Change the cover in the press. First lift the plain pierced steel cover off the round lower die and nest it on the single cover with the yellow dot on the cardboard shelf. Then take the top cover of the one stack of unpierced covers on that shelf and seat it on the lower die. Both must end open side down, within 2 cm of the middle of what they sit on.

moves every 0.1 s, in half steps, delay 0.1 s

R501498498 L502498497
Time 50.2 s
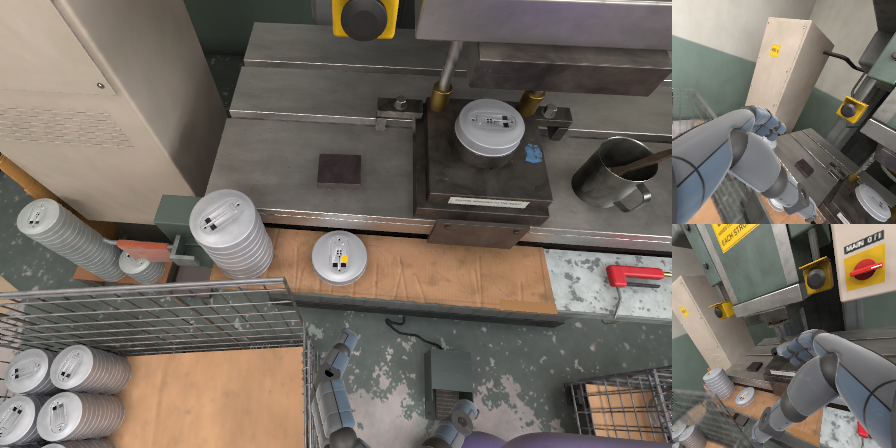C563 R636600269414551504498490599082t517489604i526592607m507592607e718640258 L512580256538547580590503455083t517511604i526408607m507408607e487625183

Lt509494502i500497499m500497499
Lt536472499i500489497m500489497
Lt550447486i500473488m500473488
Lt538428469i500473486m500473486
Lt501426460i500479486m500479486
Lt483450471
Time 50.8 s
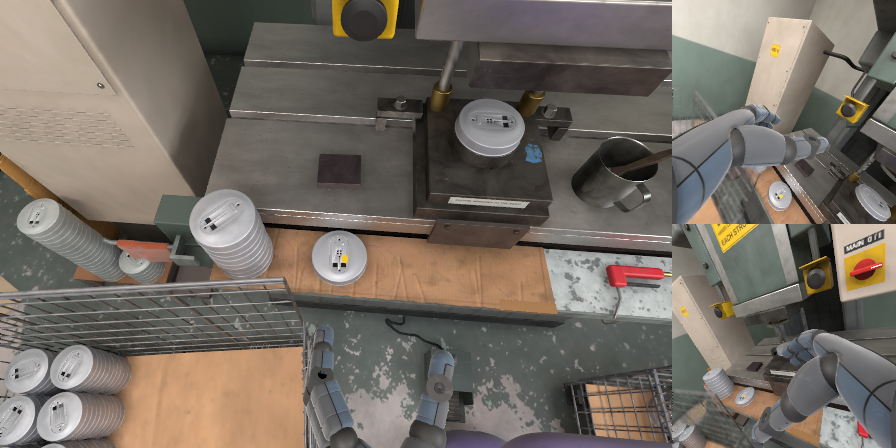C563 R636600269414551504498490599082t517489604i526592607m507592607e718640258 L513580256538547580590503455053t573449585i526381595m507381595e487625183

Li500493494m500493494
Lt490493497i500495495m500495495
Lt495497499i500496496m500496496
L502512513502506508500
L505534538507514520500i500499498m500499498
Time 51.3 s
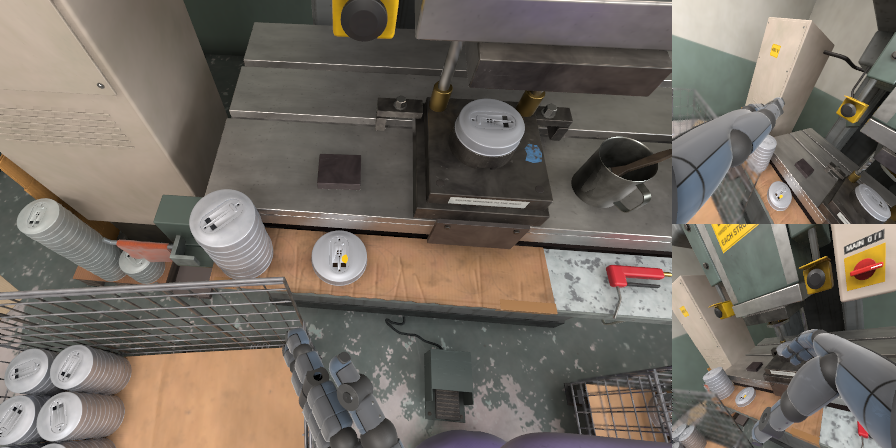C563 R636600269414551504498490599082t517489604i526592607m507592607e718640258 L513580255538547580590503456026t553413564i526371586m507371586e487625183

L509548556507520527500t500501500
L511554560508522530500t500500499i500499499m500499499
L510554557510520531500t499500500
L510554557510520531500
L511552555508522530500
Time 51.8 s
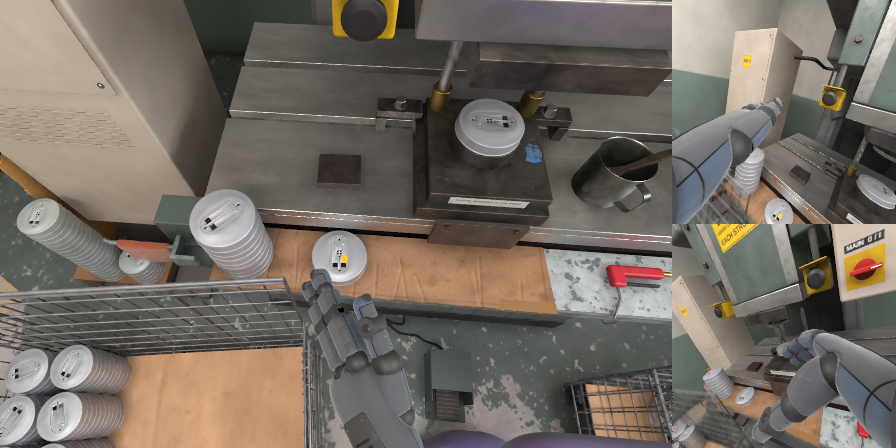C563 R636600269414551504498490599082t517489604i526592607m507592607e718640258 L515594271539551576576529442027t551412563i526369584m507369584e476640197

L512554558507522532500
L512554558509522533500
L512554558510522531500
L512554558508522530500
L512552558508520530500
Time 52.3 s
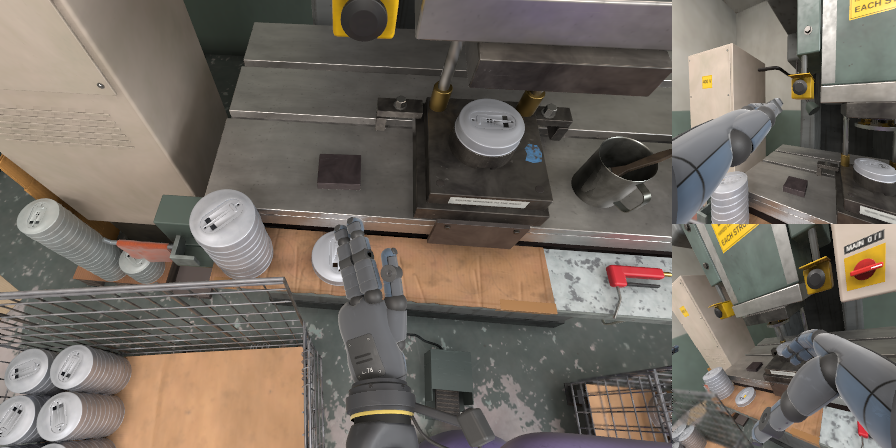C563 R636600269414551504498490599082t517489604i526592607m507592607e718640258 L517609287539557572551553432027t551412564i526369584m507369584e472660220

L512552558510520531500
L513552556510520531500
L516550556507522532500
L518544552507522532500
L522538550510522531500
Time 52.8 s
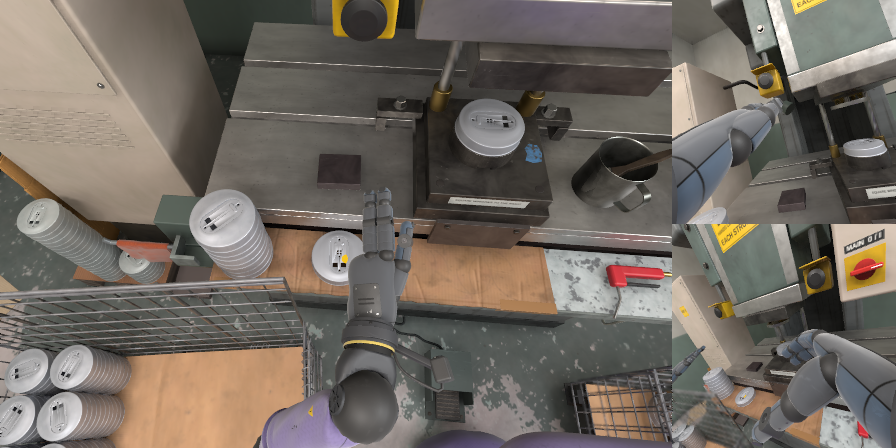C563 R636600269414551504498490599082t517489604i526592607m507592607e718639258 L520622302536562570523567429027t551412564i526369584m507369584e476676235

L526534550510520531500
L538532557505514524500
L553532568498504511500
R502498497 L568526575496496502500
L579518574495494501500
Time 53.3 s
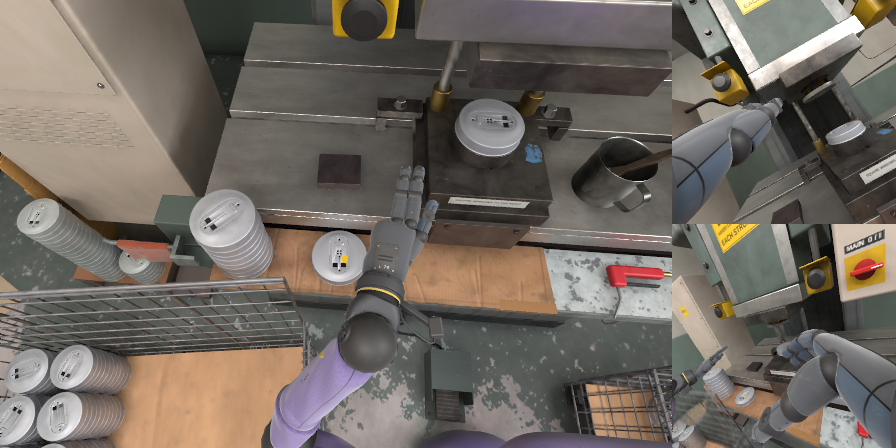C563 R636600269414551504498490599082t517489604i526592607m507592607e718639258 L530634320530567567497571430027t551412564i526369584m507369584e481679245

L587510570495496501500
L590504567496496502500
L588502568496494502500
L586502571495494501500
L583504576495496501500
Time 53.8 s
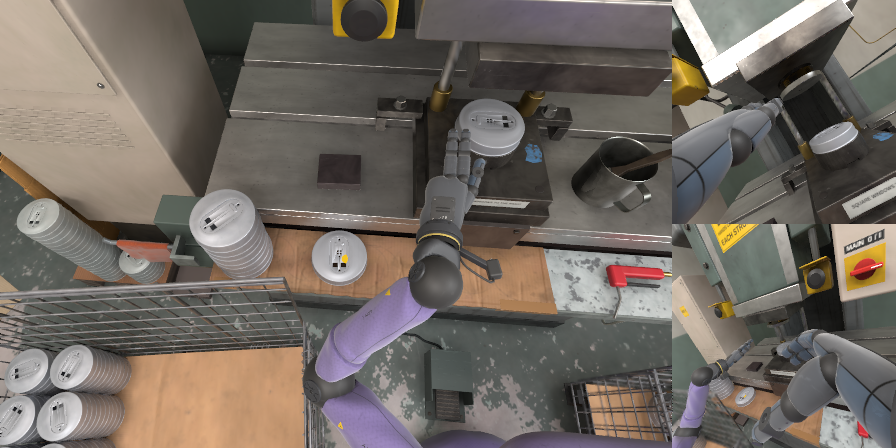C563 R636600269414551504498490599082t517489604i526592607m507592607e718639258 L553636340526571565500568426027t551412564i526369584m507369584e502678270

L573504580496496502500
L563506586497494501500
L556506591497494501500
L550508597498494499500
L543508597500494500500
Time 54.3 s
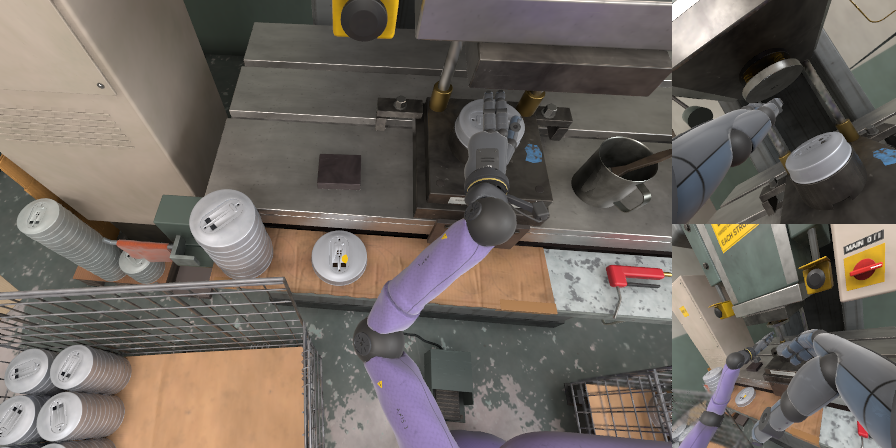C563 R636600269414551504499490599082t517489604i526592607m507592607e718639258 L571639364523574563502564423027t551412564i526369584m507369584e524673282

L537508591500494500500
L529504577500496500500
L518502552500498500500
hold
L496498502
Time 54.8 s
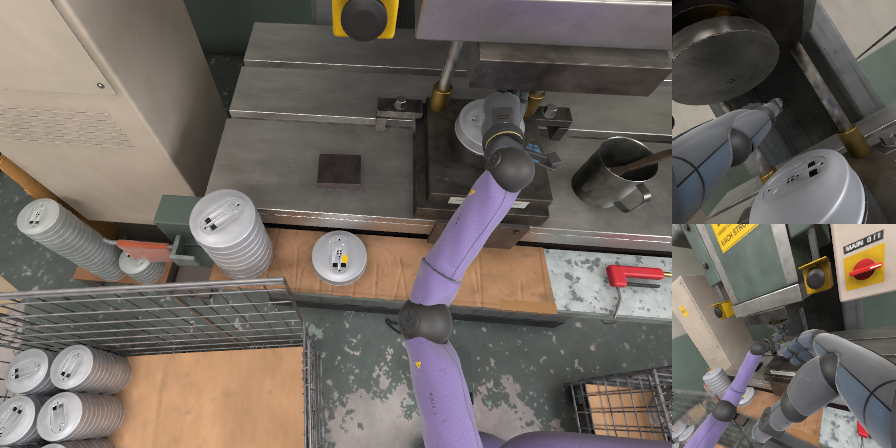C563 R636600269414551504498490599082t517489604i526592607m507592607e718639258 L579641384520576562505563422027t551412564i526369584m507369584e538666286

hold
hold
L498510511
L498530531
L498544538498498499500
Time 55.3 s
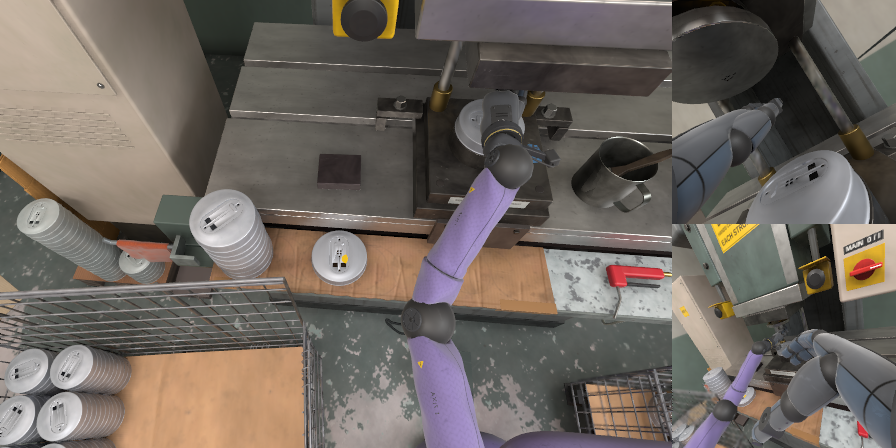C563 R636600268414551504498490599082t517489604i526592607m507592607e718639258 L578643386520575563505563423027t551412564i526369584m507369584e540666286

L497546533
L498540522500500500500
L497534512
L500526504
L500520500
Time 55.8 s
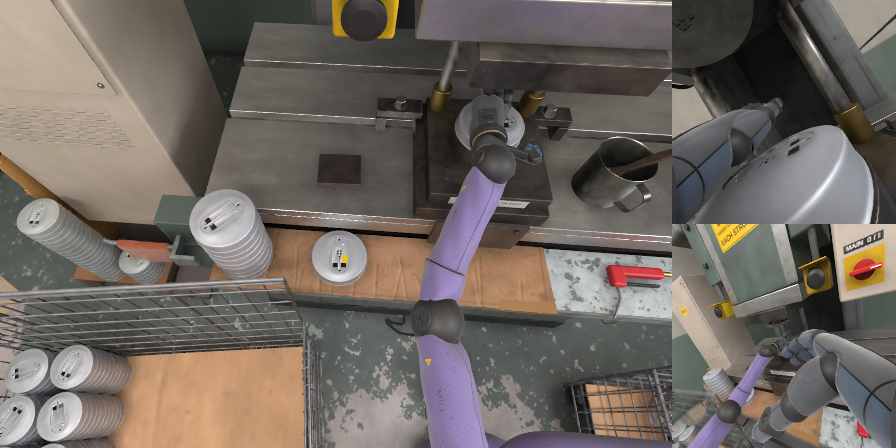C563 R636600269414551504498490599082t517489604i526592607m507592607e718639258 L578654394520576562506562422027t551412564i526369584m507369584e542669286

L500512500
L499508502
L499508506
L501506510
L500506507
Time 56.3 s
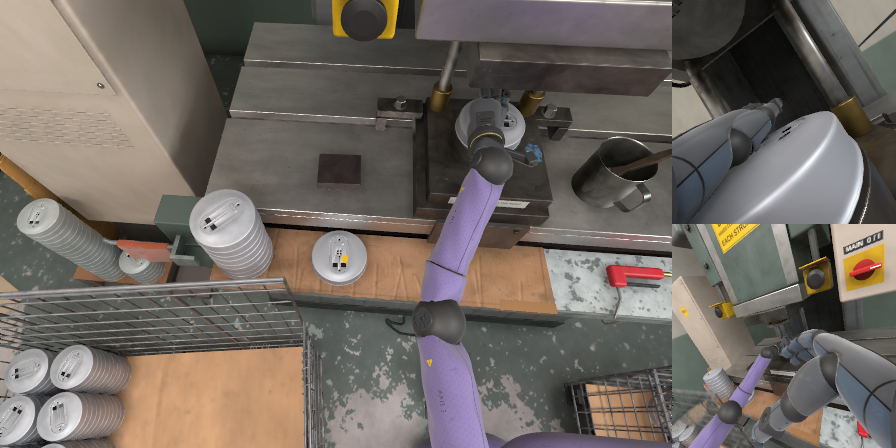C563 R636600268414551504498490599082t517489604i526592607m507592607e718639258 L578656395520576562505562422027t551412564i526369584m507369584e544667287

hold
hold
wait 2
Lt502501500i500506507m500506507
Lt505503502i500525517m500525517
Lt507505502i500539518m500539518
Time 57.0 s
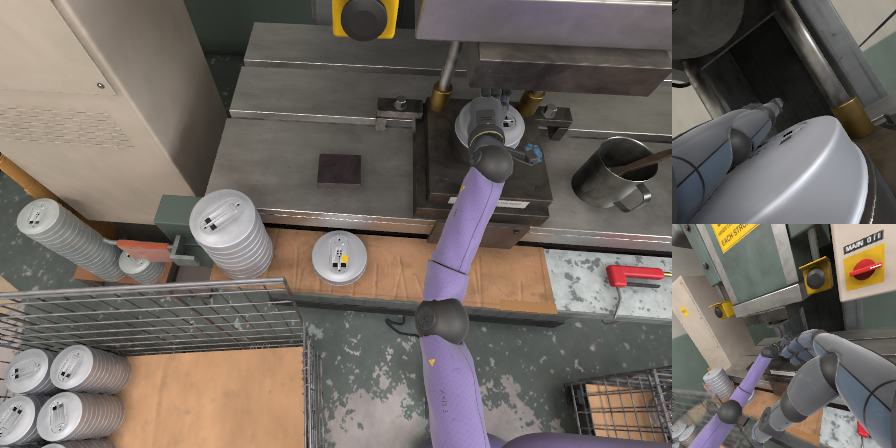C563 R636600268414551504498490599082t517489604i526592607m507592607e718640258 L578655395520576562505562422020t553413564i526378593m507378593e544667287

Lt506506504i500543510m500543510
hold
hold
Li500505499m500505499
Li500502499m500502499
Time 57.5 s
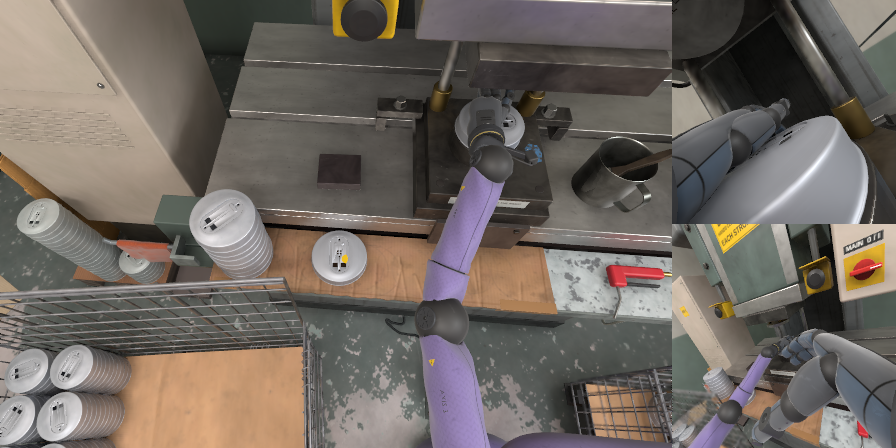C563 R636600268414551504498490599082t517489604i526592607m507592607e718640258 L578655395520576562505562422000t558419568i526420602m507420602e544667287

Li500516497m500516497
hold
Li500504499m500504499
Lt499499500i500507499m500507499
Lt498499500i500509498m500509498
Lt497498499i500512497m500512497
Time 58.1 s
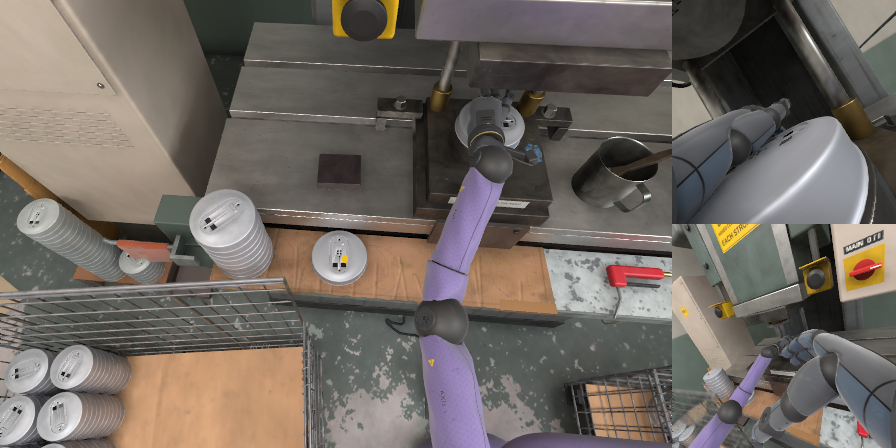C563 R636600268414551504498490599082t517489604i526592607m507592607e718639258 L578655395520576562506562422000t558419568i526425602m507425602e544667287

Li500514496m500514496
Lt497498499i500515496m500515496
Lt497499499
Lt497499500
Lt497499500
Lt497499500
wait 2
L497504501
L499498497
L498492496
